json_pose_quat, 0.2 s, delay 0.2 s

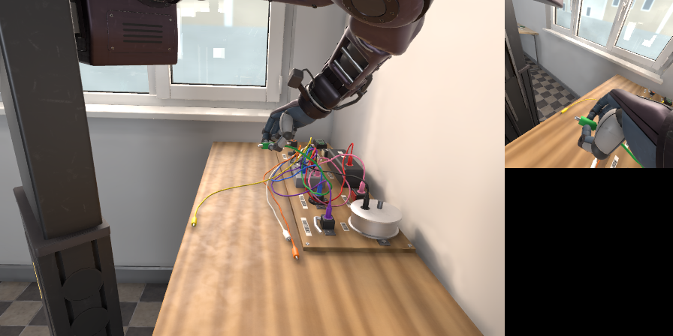R 232 -195 225, -42 13 -90, 31 95 0, 2, tips 14 28 90, 15 47 91, 5 38 52, -8 37 47, -19 35 42. Base. Camera -185 -641 420, 60 71 -36, 77 -64 3
{"arm": {"position": [0.232, -0.195, 0.225], "rotation": [0.222, -0.154, -0.962, -0.034], "gripper": 0.002, "thumb": [0.014, 0.028, 0.090], "index": [0.015, 0.047, 0.091], "middle": [0.005, 0.038, 0.052], "ring": [-0.008, 0.037, 0.047], "little": [-0.019, 0.035, 0.042]}, "base": [0.000, 0.000, 0.000]}

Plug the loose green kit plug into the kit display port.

{"arm": {"position": [0.298, -0.194, 0.205], "rotation": [0.163, -0.187, -0.968, -0.025], "gripper": 0.000, "thumb": [0.016, 0.040, 0.084], "index": [0.019, 0.035, 0.084], "little": [-0.019, 0.035, 0.043]}}
